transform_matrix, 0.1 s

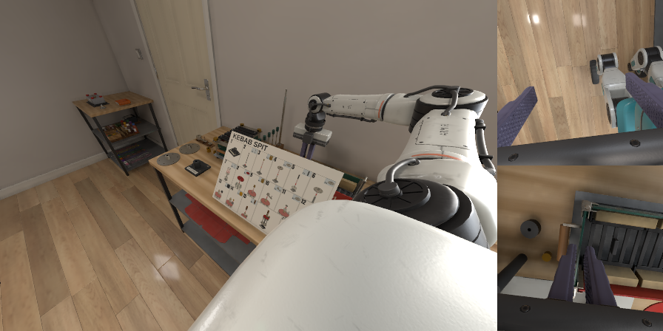R 287 -672 125, 0 0 -100, -100 1 0, 12. L 247 279 365, 0 0 -100, 0 -100 0, 128. Base. Head -52 38. Camera 123 -68 560, 49 -62 -61, -79 -61 0
right matrix: -0.013 -1.000 0.001 0.287 -1.000 0.013 -0.002 -0.672 0.002 -0.001 -1.000 0.125; gripper: 0.012
left matrix: 1.000 0.000 0.001 0.247 0.000 -1.000 0.000 0.279 0.001 0.000 -1.000 0.365; gripper: 0.128
base: 0.000 0.000 0.000
head: -0.909 0.658

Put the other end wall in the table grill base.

right matrix: -0.092 -0.996 0.001 0.282 -0.996 0.092 -0.003 -0.679 0.002 -0.001 -1.000 0.154
